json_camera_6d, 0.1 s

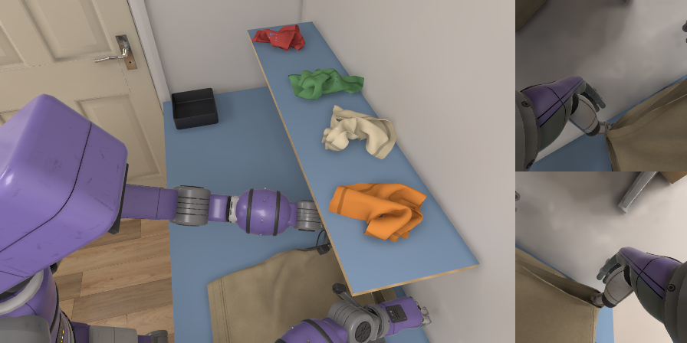R 349 350 805, 39 53 75, 89 -42 -16, 30, tips 16 24 124, 21 69 125, 4 69 125, -12 70 121. L 296 182 947, 39 53 75, -89 42 17, 30, tips 15 -24 124, 21 -69 126, 4 -69 125, -12 -69 122. Base. Camera 1700, -3 -65 -76
{"right": {"position": [0.349, 0.350, 0.805], "rotation": [-0.232, -0.736, 0.636, 0.892, -0.421, -0.161], "gripper": 0.030, "thumb": [0.016, 0.024, 0.124], "index": [0.021, 0.069, 0.125], "middle": [0.004, 0.069, 0.125], "ring": [-0.012, 0.070, 0.121]}, "left": {"position": [0.296, 0.182, 0.947], "rotation": [0.225, 0.737, -0.637, -0.893, 0.417, 0.168], "gripper": 0.030, "thumb": [0.015, -0.024, 0.124], "index": [0.021, -0.069, 0.126], "middle": [0.004, -0.069, 0.125], "ring": [-0.012, -0.069, 0.122]}, "base": [0.000, 0.000, 0.000]}

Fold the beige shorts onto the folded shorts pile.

{"right": {"position": [0.346, 0.348, 0.804], "rotation": [-0.233, -0.736, 0.636, 0.892, -0.422, -0.161], "gripper": 0.029, "thumb": [0.016, 0.024, 0.124], "index": [0.021, 0.069, 0.125], "middle": [0.004, 0.069, 0.125], "ring": [-0.012, 0.070, 0.121]}, "left": {"position": [0.295, 0.180, 0.946], "rotation": [0.225, 0.737, -0.637, -0.895, 0.415, 0.165], "gripper": 0.030, "thumb": [0.014, -0.024, 0.124], "index": [0.021, -0.070, 0.125], "middle": [0.004, -0.070, 0.125], "ring": [-0.012, -0.070, 0.122]}, "base": [0.000, 0.000, 0.000]}
